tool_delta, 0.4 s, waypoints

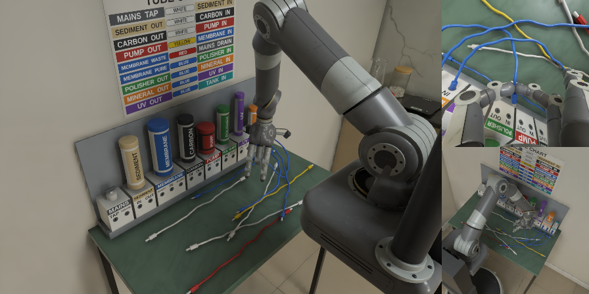R 153 742 1040, -2 100 5, -27 4 -96, 0, tips 0 -13 159, 30 101 174, 0 8 161, -30 94 176. Base. Camera 1715, 0 55 84, 100 0 0

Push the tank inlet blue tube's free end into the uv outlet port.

R500423521516501550500t500518488i500500500m500474481r500500500 B500500500
